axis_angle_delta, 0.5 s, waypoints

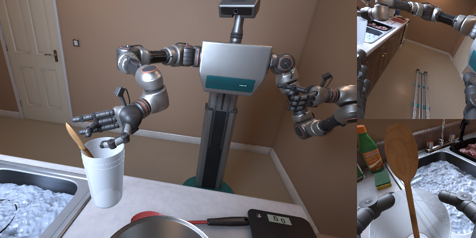R 821 -398 206, 82 -48 -30, -50 -86 0, 55, tips 0 -37 134, 23 100 132, 0 36 136, -23 100 132. L 400 198 285, 3 -100 -7, -97 -5 23, 126, tips 0 76 145, 23 -74 147, 0 -74 147, -23 -74 147. Camera 1233 -136 471, -91 -11 -39, -15 99 8

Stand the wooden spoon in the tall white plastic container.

right position: -8.4 4.9 4.8; rotation: 0.07 0.30 -0.95 0.1; gripper: 5.5; thumb: 0.0 0.0 0.0; index: 0.0 0.4 -0.4; middle: 0.0 0.0 -0.1; ring: 0.0 0.4 -0.4
left position: -0.1 0.0 0.0
